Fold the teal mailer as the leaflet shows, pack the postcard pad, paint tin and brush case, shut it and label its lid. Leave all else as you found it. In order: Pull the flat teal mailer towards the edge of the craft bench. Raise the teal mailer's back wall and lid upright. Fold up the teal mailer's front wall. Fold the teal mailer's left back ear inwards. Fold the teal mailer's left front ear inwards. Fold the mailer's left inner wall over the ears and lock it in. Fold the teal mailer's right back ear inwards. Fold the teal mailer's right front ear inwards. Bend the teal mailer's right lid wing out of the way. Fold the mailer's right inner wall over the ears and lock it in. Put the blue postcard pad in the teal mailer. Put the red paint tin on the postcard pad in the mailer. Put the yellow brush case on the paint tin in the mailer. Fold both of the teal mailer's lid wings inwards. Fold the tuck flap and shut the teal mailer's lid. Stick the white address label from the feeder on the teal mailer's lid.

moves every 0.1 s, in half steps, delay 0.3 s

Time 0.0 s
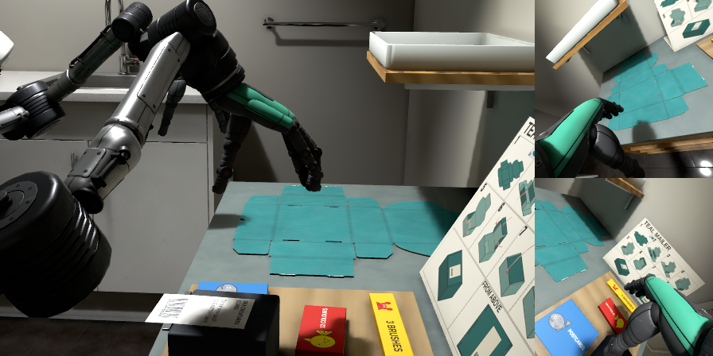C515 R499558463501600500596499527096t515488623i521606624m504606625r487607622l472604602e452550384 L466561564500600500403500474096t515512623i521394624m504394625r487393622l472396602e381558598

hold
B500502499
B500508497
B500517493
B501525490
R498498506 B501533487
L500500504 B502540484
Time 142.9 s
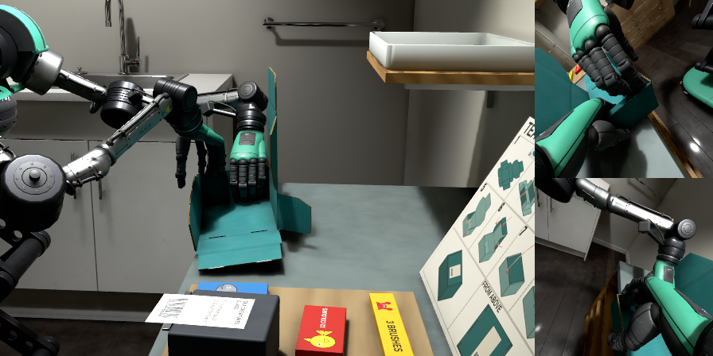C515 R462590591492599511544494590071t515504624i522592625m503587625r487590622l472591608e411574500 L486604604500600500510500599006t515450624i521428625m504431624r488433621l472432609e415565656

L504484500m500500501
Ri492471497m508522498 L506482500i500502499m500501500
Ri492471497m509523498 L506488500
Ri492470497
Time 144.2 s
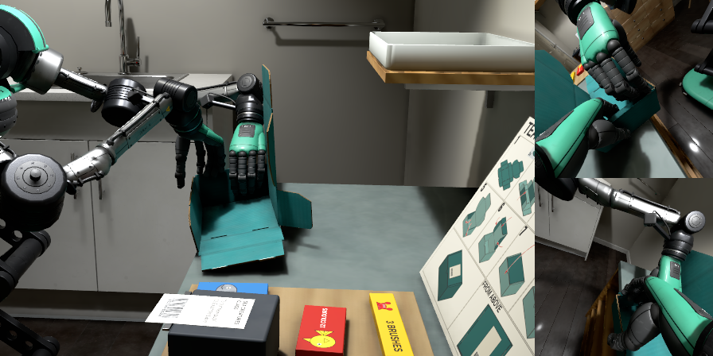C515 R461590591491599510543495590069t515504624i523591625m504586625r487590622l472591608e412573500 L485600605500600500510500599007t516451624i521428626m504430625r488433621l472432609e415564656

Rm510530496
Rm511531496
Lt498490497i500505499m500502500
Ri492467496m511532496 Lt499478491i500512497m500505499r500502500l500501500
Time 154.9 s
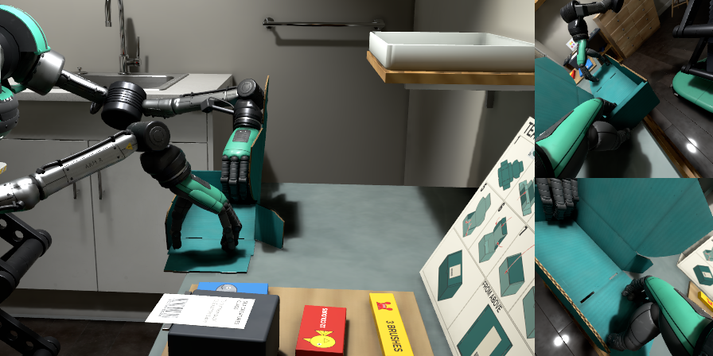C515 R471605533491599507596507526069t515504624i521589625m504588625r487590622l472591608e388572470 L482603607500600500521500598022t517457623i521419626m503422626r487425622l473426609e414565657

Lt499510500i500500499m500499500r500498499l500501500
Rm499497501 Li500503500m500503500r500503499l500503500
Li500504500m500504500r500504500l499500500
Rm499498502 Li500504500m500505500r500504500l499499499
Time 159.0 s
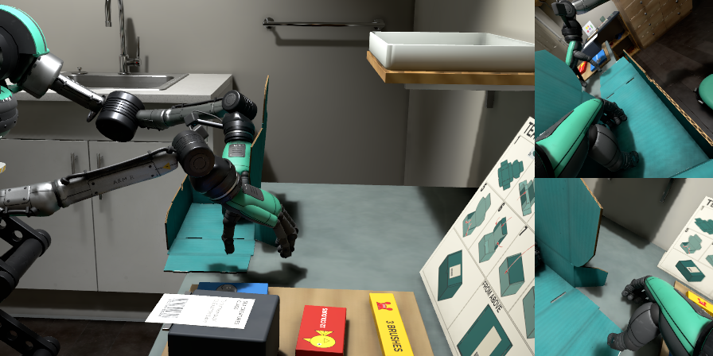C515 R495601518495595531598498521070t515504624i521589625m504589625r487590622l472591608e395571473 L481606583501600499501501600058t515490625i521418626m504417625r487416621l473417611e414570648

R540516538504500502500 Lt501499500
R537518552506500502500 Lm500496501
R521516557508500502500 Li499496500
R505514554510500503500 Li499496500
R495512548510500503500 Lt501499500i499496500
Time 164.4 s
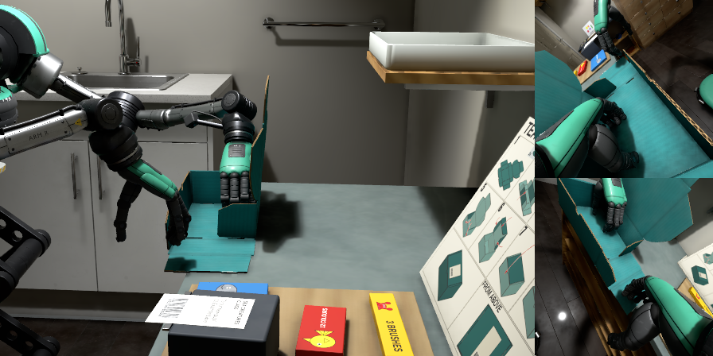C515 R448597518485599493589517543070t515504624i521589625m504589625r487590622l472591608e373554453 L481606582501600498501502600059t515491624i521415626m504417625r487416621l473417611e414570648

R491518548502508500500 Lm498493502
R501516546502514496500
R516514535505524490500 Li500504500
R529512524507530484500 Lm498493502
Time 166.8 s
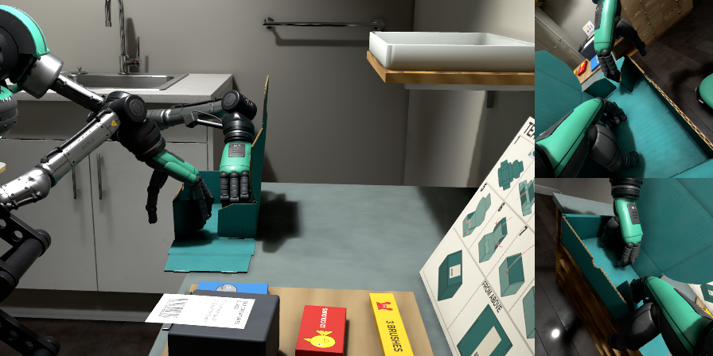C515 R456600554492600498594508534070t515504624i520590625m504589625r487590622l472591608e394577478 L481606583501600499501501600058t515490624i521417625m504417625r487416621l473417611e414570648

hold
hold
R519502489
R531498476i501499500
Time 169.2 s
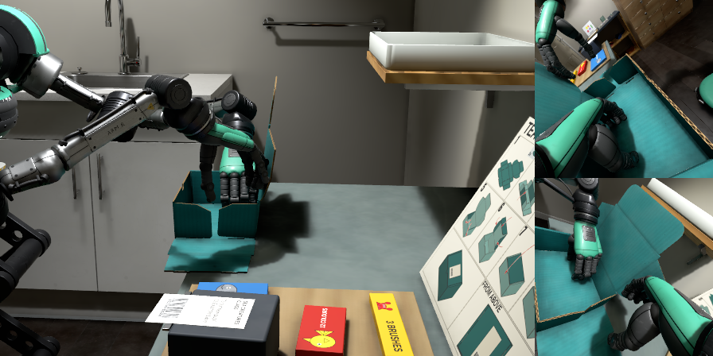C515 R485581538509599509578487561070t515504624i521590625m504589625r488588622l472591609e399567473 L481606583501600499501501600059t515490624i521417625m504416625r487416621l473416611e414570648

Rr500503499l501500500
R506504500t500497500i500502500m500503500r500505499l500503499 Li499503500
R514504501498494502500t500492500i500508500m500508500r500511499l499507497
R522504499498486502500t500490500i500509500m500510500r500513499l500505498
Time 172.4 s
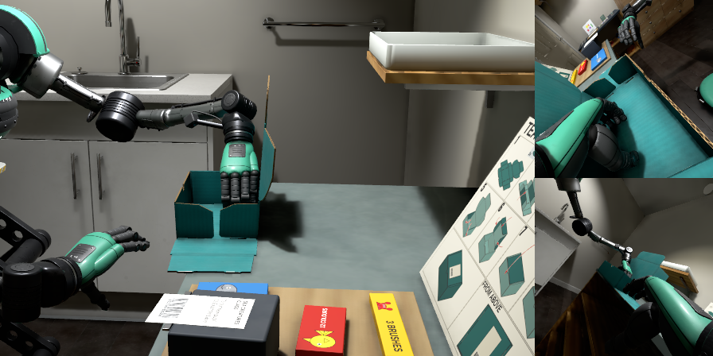C515 R438614510537562569530422555090t515494624i521599625m504599626r488600622l472600605e337588480 L482606583501600499500501600058t515490624i521418625m504416625r487416621l474417611e414571648

R537530522502508500500 Lm501499502
R549510523500504502500
R555502523
R547500517500502500500 Li501497500
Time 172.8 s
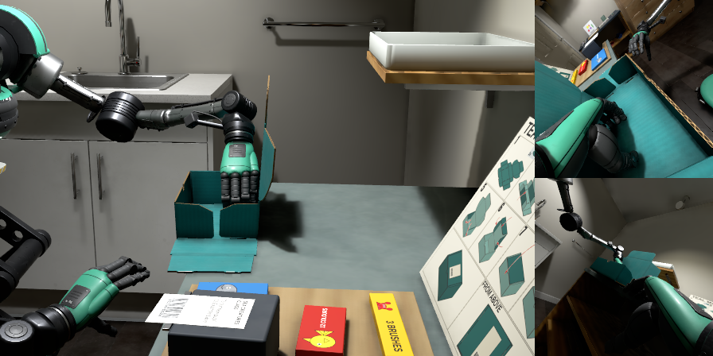C515 R440626514546553571531415544090t515494624i521599625m504599626r488600622l472600605e338593487 L482606583501600499500501600058t515490624i521418625m504416625r487416621l474417611e414571649

R527500510 Lt498497501m501500501
hold
R502502500
Lt497498500i500497500
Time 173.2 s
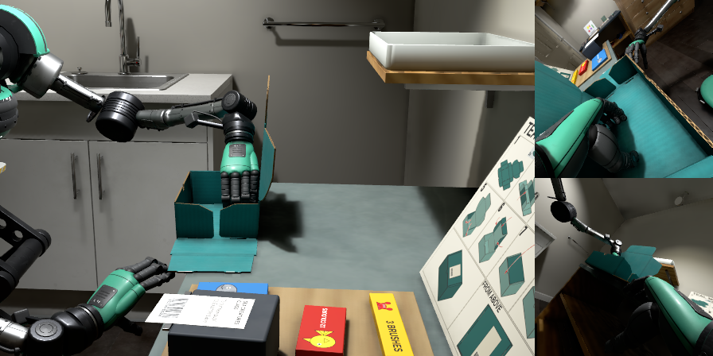C515 R450627519548553570532415543090t515494624i521599625m504599626r488600622l472600605e347596490 L482606583501600498500502600058t515489624i521418625m504416625r487416621l474417611e414570649

hold
hold
R502502500
Li500496500m501500501
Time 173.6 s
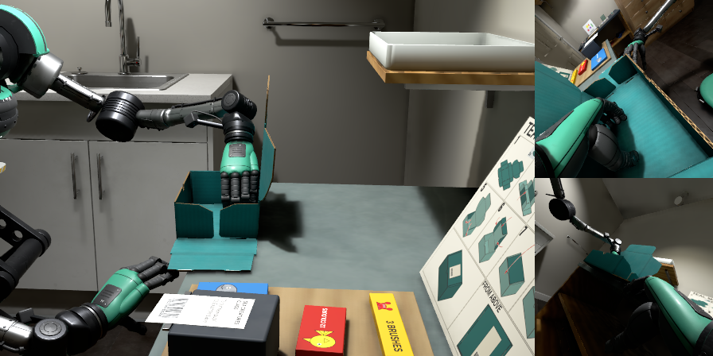C515 R450627519548553570532415543090t515494624i521599625m504599626r488600622l472600605e347596490 L482606583501600499500501600058t515489624i521417625m504416625r487416621l474417611e414570648

Lm501501501
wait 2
R508474502498500502500t500505500i500495500m500496500r500496500l500497502
R514446503496498504500t500510500i500490500m500491500r500490500l501492504
R524434505494496504500t500512500i500488500m500489500r500488500l501491504e504484466 Lm502501502
R531436510492492506500t500511500i500489500m500489500r500489500l501491503 Li500495501
R539440512490486507500t500504500i500495500m500495500r500496500l500495501
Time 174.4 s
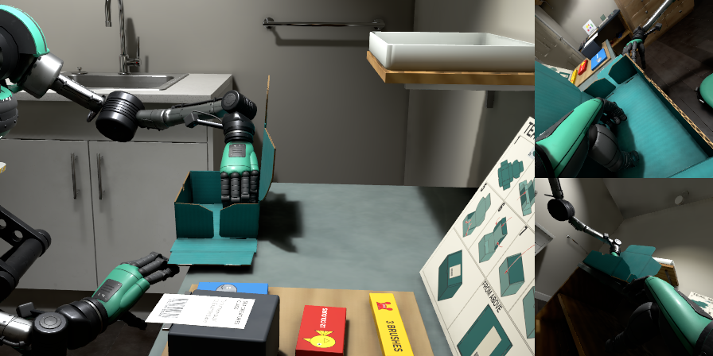C515 R451623520548554569532416544084t515497625i521596626m504597626r488597622l472598606e346596489 L482606583501600499500501600058t515490624i521417625m504416625r487416621l474417611e414570648

R545442515485480509500t500504500i500496500m500496500r500495500l500495500 Lt497498500m501501501
R549446519481474511500t500503500m500499500
R545448523481468511500t501515499i499492500m500496499
R541450524479466511500t502528495i499485498m500492498 Li501496500
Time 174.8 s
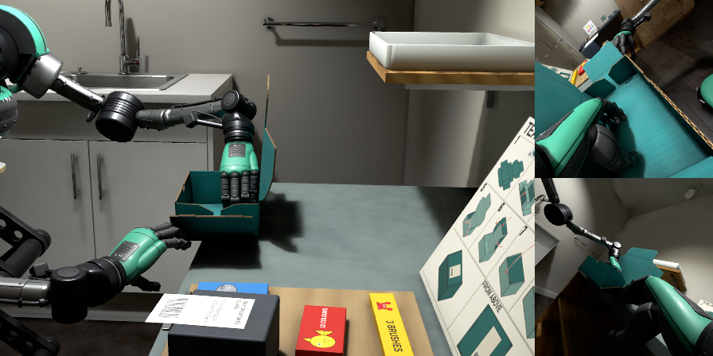C515 R457610521540561569532421552061t515508625i521584625m504585626r488586622l473587609e350592482 L482606583501600498500502600058t515490624i521417626m505416626r487416621l474417611e414571648

R538452528479466509500t500498500i500501500m499500500
R538454534480464505500t499489501 Lm500501501
R538456540480464505500m500506501
R537460546478470503500m500505500 Li501496500
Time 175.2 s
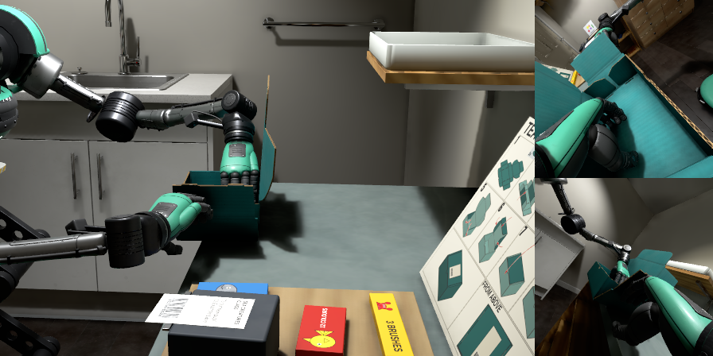C515 R464599526519573565523432570033t516528622i521573625m504578624r488583622l473585609e369585473 L482606583501600498500502600058t515489624i521417626m505416626r487416621l474417611e414571649

R533462550478476501500m500504500
R523466549474484500500 Lt498499500i501496499
R513472549472494502500 Li501496499
R507486550468500502500 Lm500501501
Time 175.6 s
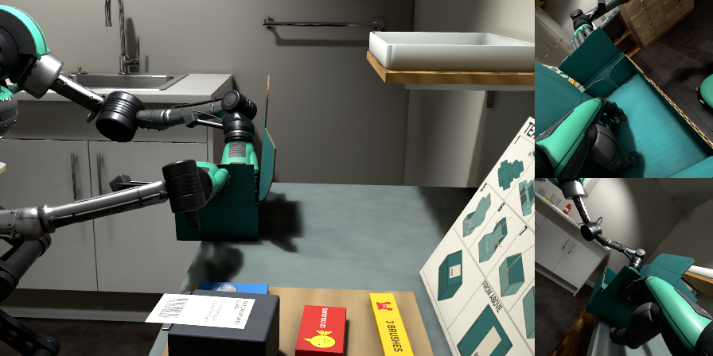C515 R471589536501584554504446584055t515512625i521582625m504583625r488583622l473585609e394576477 L482606582501600499500501600058t515490624i521416626m504417626r487416621l474417611e414571648

R507502552466500500500 Lt498498500i500501500m500500501
R509518549466500500500i500503500 Li500502500
R514532541468500500500i500504500m500503501 Lt499496500i500503501
R514538529474500500500i500504500
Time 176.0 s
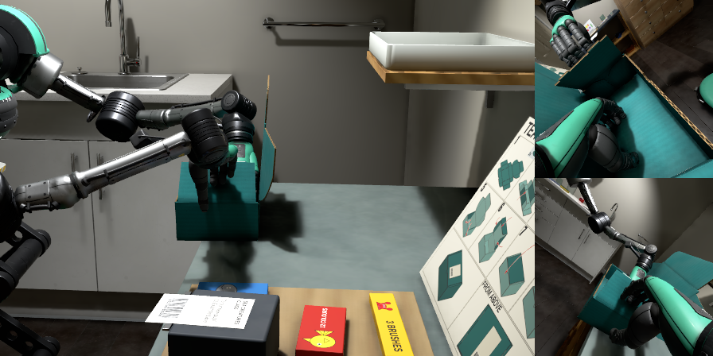C515 R473585544499593536502464593054t515511625i521579625m504582625r488583622l473585609e400572479 L481606582501600499500501600061t514491624i522413625m504418625r487416621l474417611e414570648

R513540517478500501500e517490511 Li499504501m500499502
R510540505482500501500i499500500 Li499505500
R510538499486500501500i500499500 Li499506500
R512534495490498499500m500499500 Lt500496500i500507500m501499501
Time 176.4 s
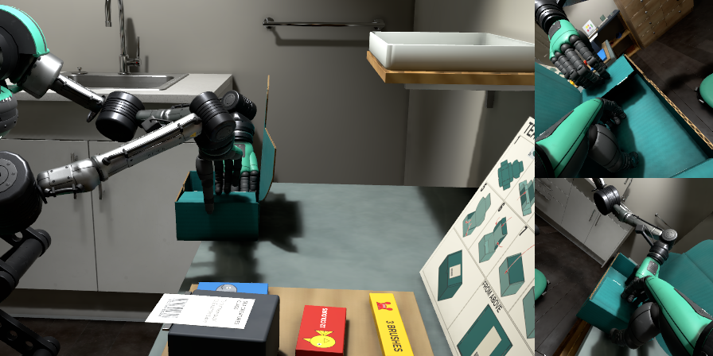C515 R475592551498599513501487599057t515511625i521583625m504584625r488583622l473585609e407568484 L481606582501600499500501600060t514490624i521413625m504417625r487416621l473417611e414571648

R517532491490496499500 Lm501498501
R512522493m500498500 Li500507500l499497499
Rm500498500
Rm500498500 Li500508500
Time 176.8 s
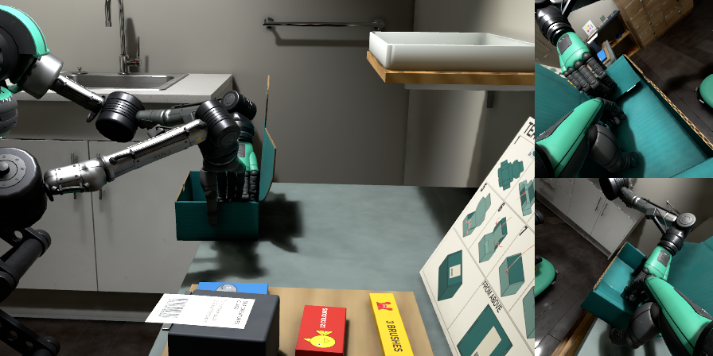C515 R476598550499600505500495600057t515511625i521583625m504585626r488583622l473585609e408568485 L481606582501600499500501600060t514491624i521414625m504417625r487416621l473417611e414571648

Ri499498500m500498500 Lt500495500
Rt500502500i499499500m500499500r500497500l500496500 Li500509500
R506504498t500505500r500495500l500494500 Lm501497502
R508504498500498502500r500495500l500494500 Lt501495501i500510500
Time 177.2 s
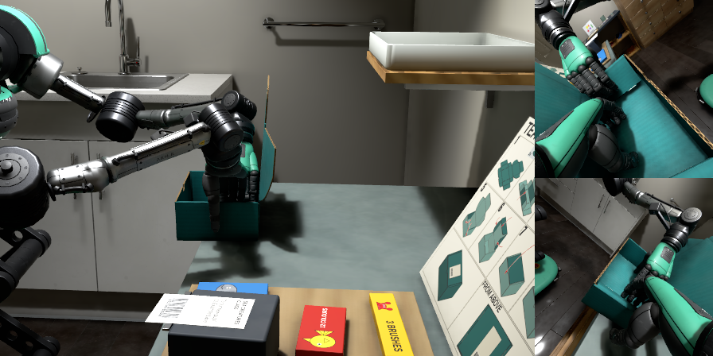C515 R477599549499600504499496600057t515511625i521583625m504584626r488583622l473585609e409568486 L481606582501600499500501600060t514491624i521414625m504417625r487416621l473417611e414571648

R508506498498498500500t500504500m500500499r499500500l500494500
R508506498498498500500t500504500r500501500l500494500
Rt500504500l500494500 Lt501495500
R508504498498498502500t500504500l500495500 Lm500497501
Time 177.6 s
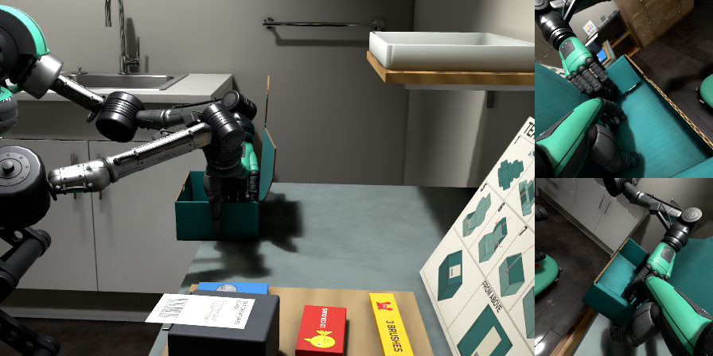C515 R477599549498600504498496600053t515515625i521583625m504584626r488580622l473579609e409567486 L481606582501600499500501600058t515490624i521417626m504417625r487416621l473417611e414571648

Rt500504500i500499500m500500501l500495500
R508506498498498500500t500504500l500495500 Li499504500
Rt500504499i500499500l499500500
R508506498498498500500t500504500l500501500
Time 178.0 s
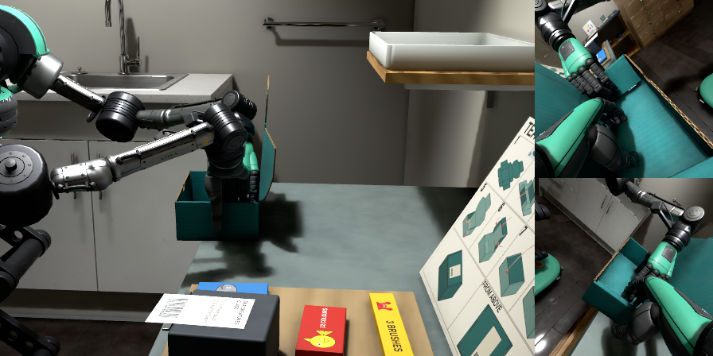C515 R478600549498600502497498600049t515520625i521584625m504584625r488581622l473572609e410567487 L481606582501600499500501600057t515490625i521419626m504417625r487416621l473417611e414571648

Rt500503500 Li500504500
R508506498500498502500t500502500i500499500 Li500503500
R506506496500498502500t500503500i500499500
R506506496498498500500t500503500
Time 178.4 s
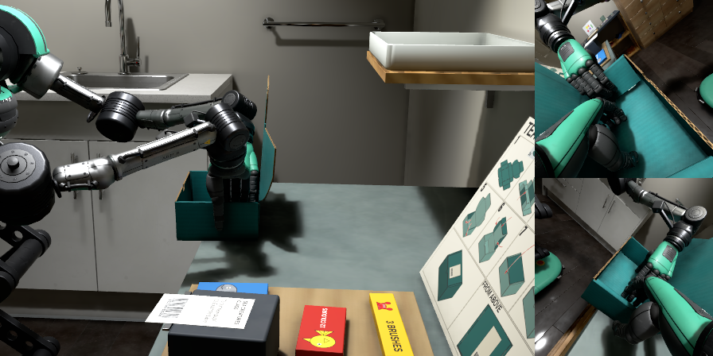C515 R478600549499600501495499600044t515525624i521584625m504584626r488581622l473571609e411567488 L481606582501600499500501600057t514490625i521419626m504417625r487416621l473417611e414571648

R508506498i500499500 Li500502500
R508506498498498502500t500503500
Lt502496500
R506506500t500503500i500499500 Li500501500
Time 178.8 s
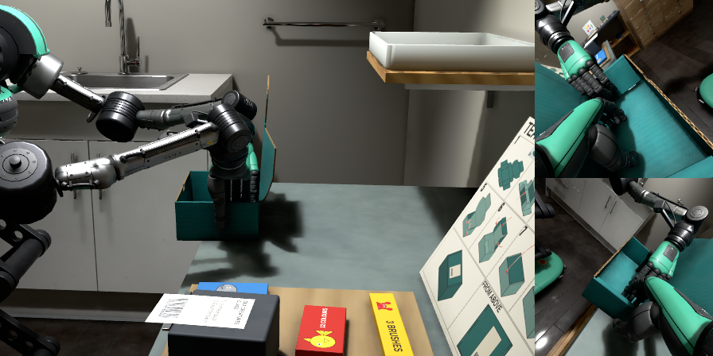C515 R479600549499600501493499600042t515528624i521585625m504584626r488581622l473572609e411566488 L481606582501600499500501600057t515490625i521418625m504417625r487416621l473417611e414571648

hold
R504506498t499502500
R504506498t499502500
R504508498 Li500501500
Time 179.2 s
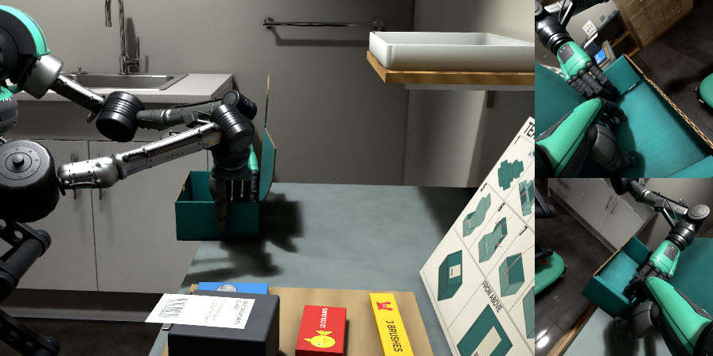C515 R479601549498600500493500600039t516531624i521585625m504584626r488581622l473572609e412566489 L481606583501600499500501600057t515489624i521418625m504416625r487416621l473417611e414571648

Rt500502500 Li500501500
Rt500503500 Li499500500
Li500499500
R504508498t500503500
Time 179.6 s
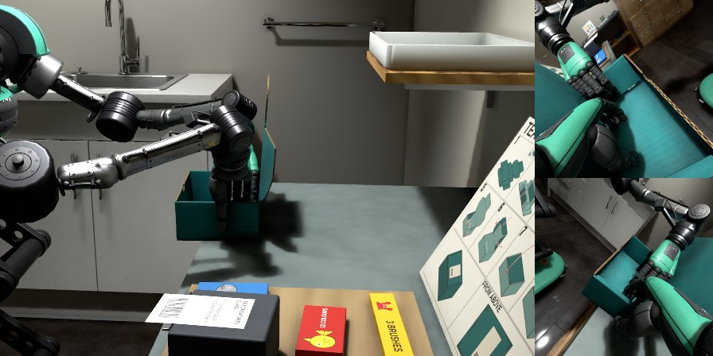C515 R479601549498600500493500600037t515533624i521585625m504584626r488581622l473572609e412566489 L481606583501600499501501600057t515489624i521418625m504416625r487416621l473417611e414571648

hold
Rt500502500 Lt502497500
Rt500503500
R504508500
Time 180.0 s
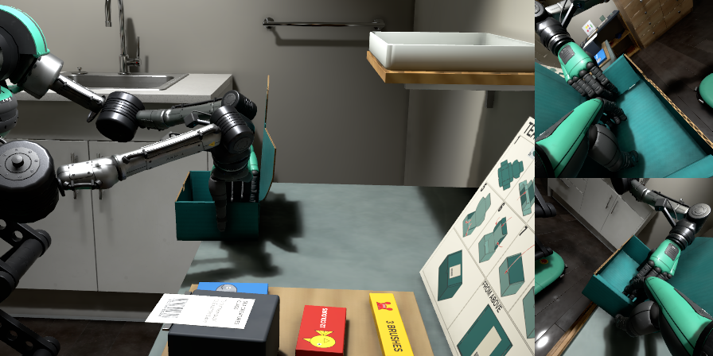C515 R479601548498600500493500600033t515536624i521585625m504584626r488581622l473572609e412566489 L481606583501600499501501600057t515489624i521418625m504416625r487416621l473417611e414571648

Rt500503500
Rt500505497i499495500m500497499r500499500l499509500
Rt502518492i499488500m500493499r500497499 Li500498500
Rt504530484i499481498m500490498r500495499 Lm500499501
R504502500500500500500t504531483i500481497m500491498r500495499l500502500 Li500498501
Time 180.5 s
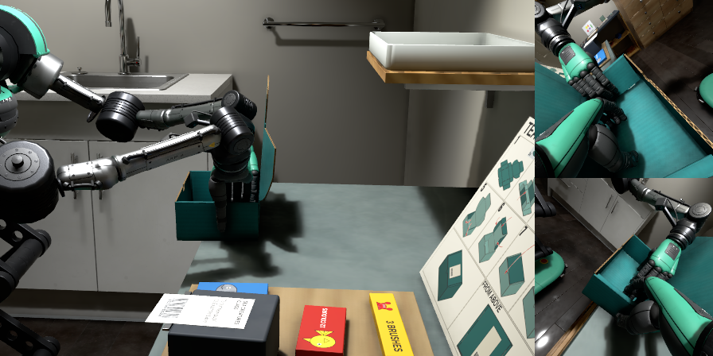C515 R479602548498600500493500600031t515538625i521585625m504584626r488581622l473572609e412566489 L481606583501600499501501600058t515489624i521418625m504416625r487416621l473417611e414571648

Rt504529485i500483497m500493499r500496500l500497500 Lt502497500
Rr500496500 Li500497501m500498502
Rr500496500
Rl501500500
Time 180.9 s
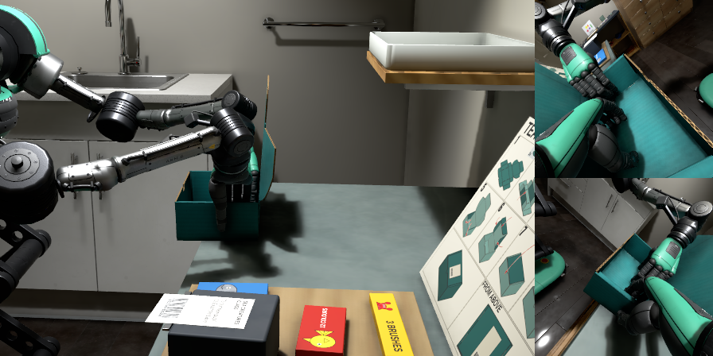C515 R479602547498600500493500600020t515543622i521578625m504578624r488577621l472581609e412566489 L482606582501600499501501600058t515490624i521418625m504417625r487416621l473417611e414571648

Rr500499500l500501500 Li500496500l499497499
R504496506
R504492506
R504490504 Lt502497501i500495501
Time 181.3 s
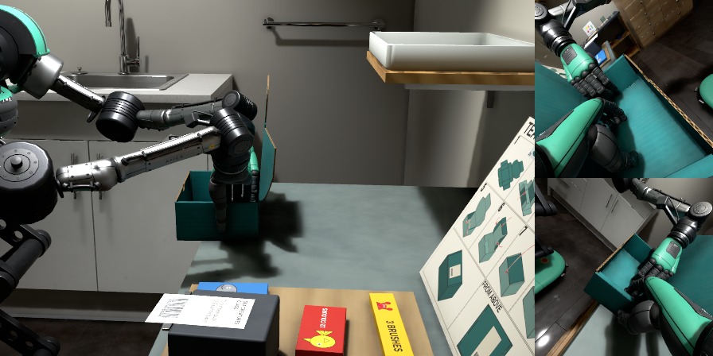C515 R479602547498600500493500600019t515543622i521578625m504577625r488575621l473578609e412566489 L482606583501600498501502600058t515490624i521418625m504417625r487416621l473416611e414571648

R504486504t504527485
R504482504t504528485i499483496m500493498r500496499l500497500 Lt502497501
R504480506
R504480506i499484497r500496500 Li499494500
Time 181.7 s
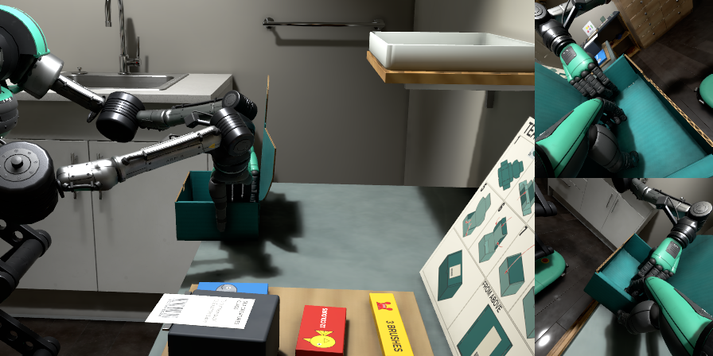C515 R479602547498600499493500600018t515544622i521578625m504577625r488576621l472578609e412566488 L482606583501600498501502600058t515490624i521418625m504417625r487416621l473417611e414571649

Rt504528485i500485497m500495499l500498500
Rr500497500 Lm499498501
Rt504528485i500486497m500496499l500498500 Lt502498500i499493500
Rt504528485i499485496m500495499r500497499l500498500 Li499493499
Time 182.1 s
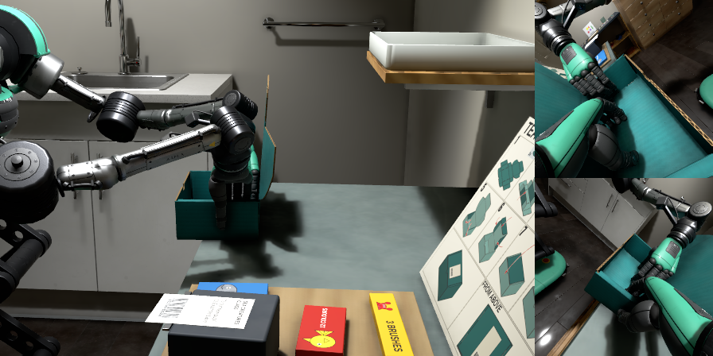C515 R479601547498600499493501600012t515546622i521573625m504573624r488572621l473576609e412566488 L482605583501600498501502600057t515489625i521418626m504417626r487416621l473417611e414571649

Rt504528485r500497500l500498500
Rt504529484i499486496m500495499r500497500l500498500
Rt504529485r500497500l500498500 Lt502498500i500493500
Rl500498500 Li500494500
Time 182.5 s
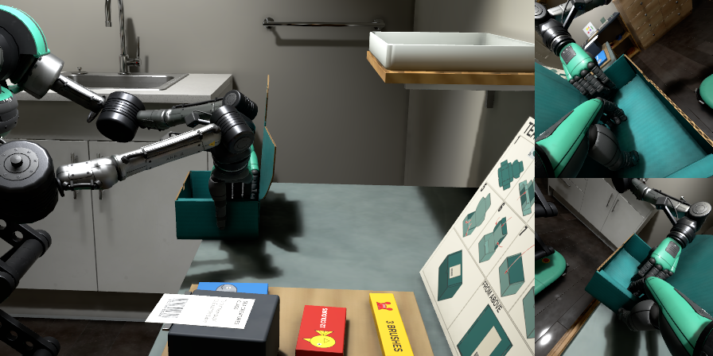C515 R479601546498600499493501600006t515548622i521570624m504570623r488569621l473573609e412566488 L482605583501600498501502600058t515490625i521418625m504417625r487416621l473417611e414571649

Ri500488497l500498500
Rt504530484r500498500l500498500
Ri500487497r500497499l500498500
Rm500497499 L502502502500500500500i501496501
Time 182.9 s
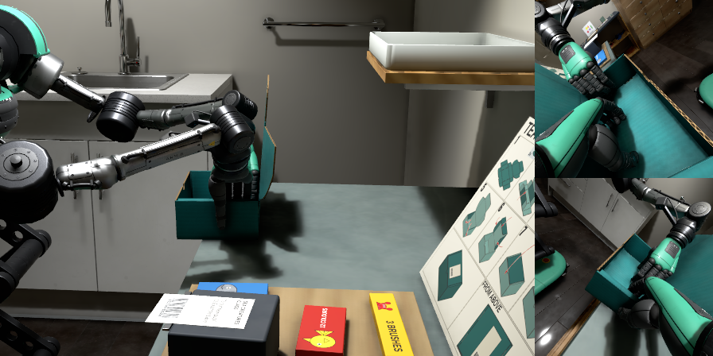C515 R479601546498600499493501600004t515549623i521569624m504569623r488567621l473570609e412566488 L482605582501600499501501600059t515490624i520415625m504417625r487416621l473417611e414571648

Rt504531483 Lt501497500i501497501
Rt504529484i500486496l500501500 Lt500499500
Rm500495499 Lt499501500i500504500m500495501
Ri499485495 Lt499502500i500505500
Rr500496499l500499500
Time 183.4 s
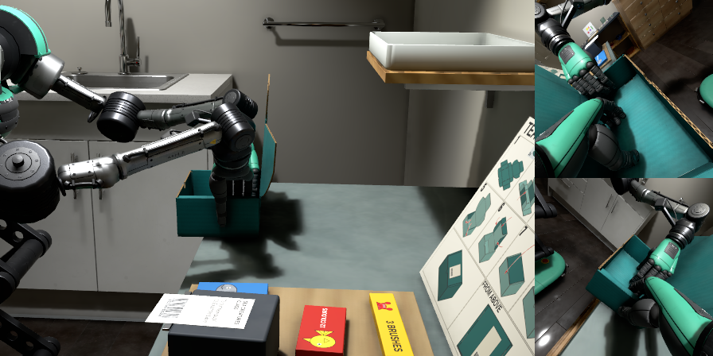C515 R480600547498600499493500600004t515551623i521570625m504569624r488568621l473569609e412566488 L482605583501600498501502600059t517488625i521411626m504418625r487416621l473417611e414571649

Lt499501500i500505500m500494501
Li500506500
L500500500500500500500
Li500505499m500494501
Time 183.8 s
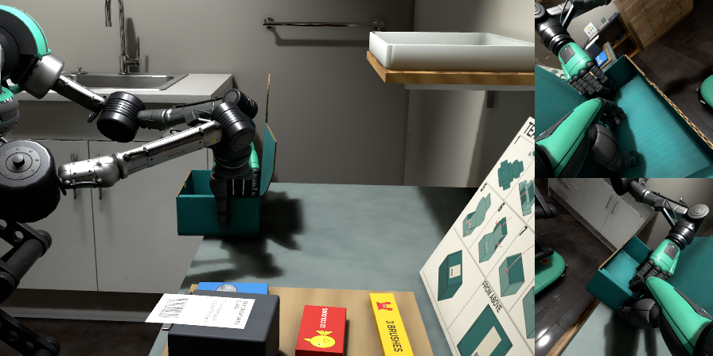C515 R479600547498600500493500600003t515551623i521570625m504569624r487568621l473569609e412566488 L482605582501600497501503600059t516490625i521413626m504418625r487416621l473417611e414571649

Rt503528485l500501500
Li500499500
L500500500500500500500i500497501m499497500
hold
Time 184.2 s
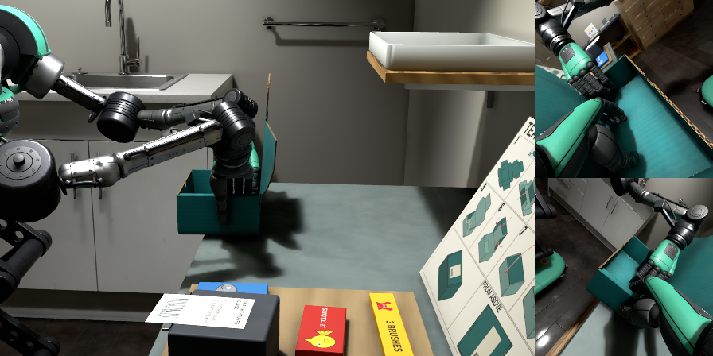C515 R480599548498600500493500600003t515551623i520570625m504569624r487568621l473570609e412565488 L482604582502600497501503600058t515490625i521418625m504415626r487416621l473417611e414571649

Li500499500
Lm500499500
Lt500503500i500497500m500498500r500497500l499495499
R498504498 Lt500506500i500494500m500494500r500494500l500493498
R498510496 Ll499493498
R500512494 Lm501497500
R500512494 Lm501501500
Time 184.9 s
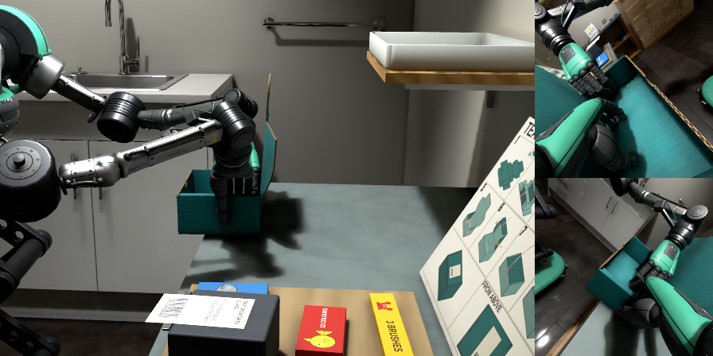C515 R480599548498600500493500600003t515551623i520570625m504570624r487568621l473570609e412566488 L482604582502600497501503600062t515491625i521415626m503413626r487415621l473415610e414571649

R500508496t503526485i500483495r501495499l500499500 L498502502506500502500m500502500
L494506504508500504500m500502500l500499500
L494492504
L496470502502498502500
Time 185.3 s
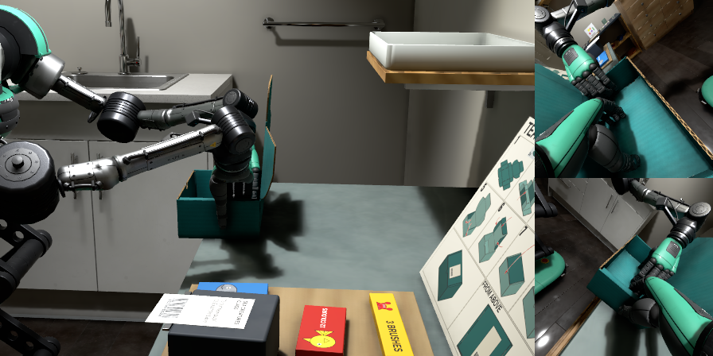C515 R480602547498600500493500600003t515552623i520571625m504570624r487568621l473570609e411566488 L482604582501600497501503600071t515495625i521411625m504409626r487410621l472409609e414570649

L494448502500496500500
L490438505500494500500
L482434507500492500500
L475436509500488500500
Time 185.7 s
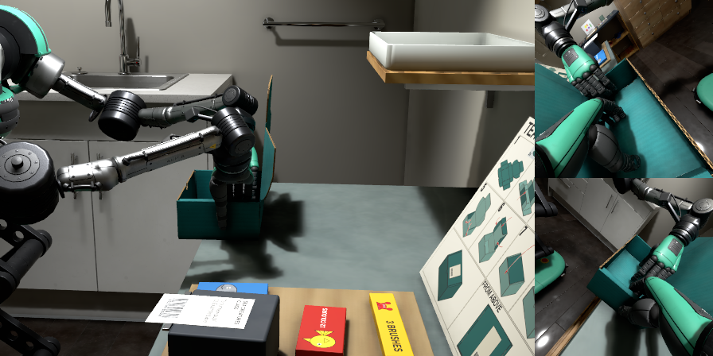C515 R480602547498600500493500600003t515552623i521571625m504570624r488568621l473569609e411566488 L481602583499600500500500600070t515496625i521411625m504410626r487410621l473409609e415569649

R498506500t502525486m501495499r500495498l499501500 L462444504500480502500
R500508500 L448454497498470504500
R500512500 L437468480498462508500
R498516500 L432480462497456512500
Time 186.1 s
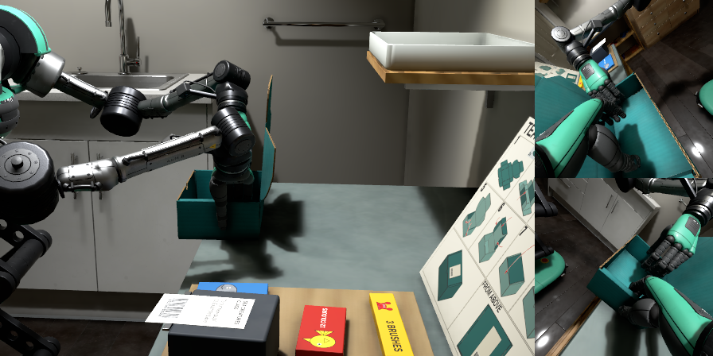C515 R480602547498600500493500600003t515552623i521571625m504570624r488568621l473569609e411566488 L477589585500600500494500600070t515496625i521411625m504410626r487410621l473409609e415568653

R498518500 L441490443497458514500
R500522498 L458496431497466512500
R500526498 L476502429498478506500
R498528500t505530483i500484496m500494499r500498500 L490506429498490502500
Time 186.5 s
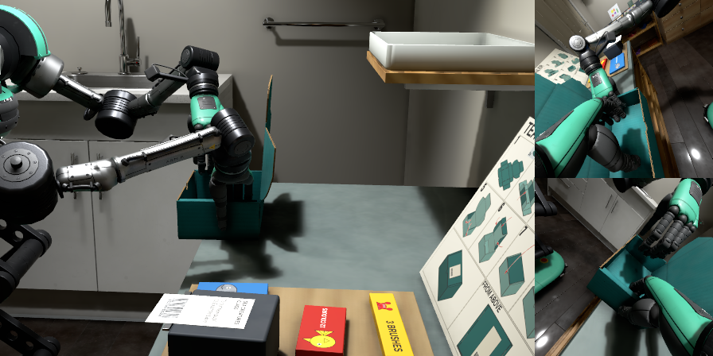C515 R480602547499600501493499600003t515551623i521570624m504569624r488568620l472570609e411567488 L463581579494600498464500593070t515496625i521411625m504410626r487410621l473410609e409572657

R498532500 L498512430500496502500
R500534500 L502516432500498500500
R498534500 L503512454
R498534500
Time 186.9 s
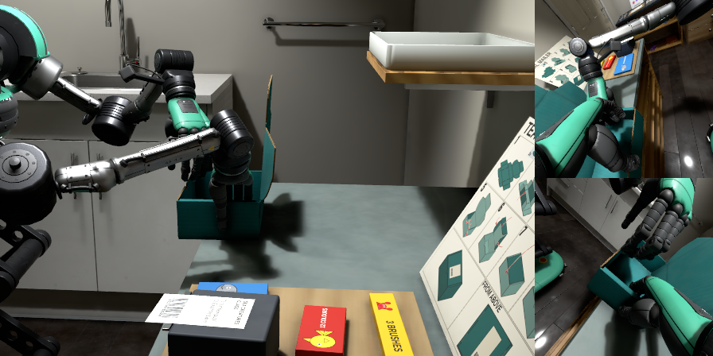C515 R480602547499600501493498600003t515552623i521571624m504570624r487568621l472570609e411567488 L457581566491599495452500588070t515496625i521411625m504410626r487410621l473410609e411574651

hold
hold
hold
hold
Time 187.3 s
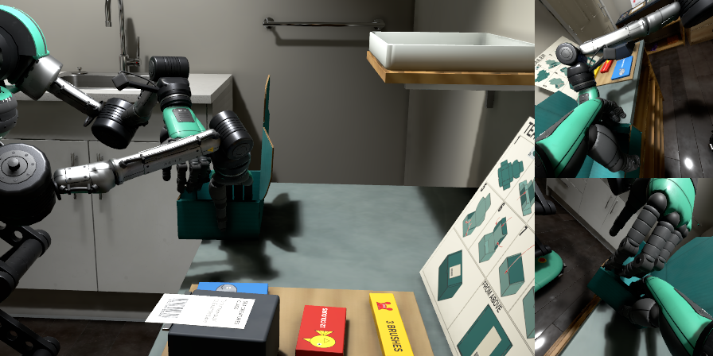C515 R480602547500600502493498600003t515553623i521571625m504570624r487569621l472570609e411567488 L457583556491599495451500587070t515496625i521411625m504410626r487410621l473410609e413574644

L504500500
L504498500
hold
hold
hold
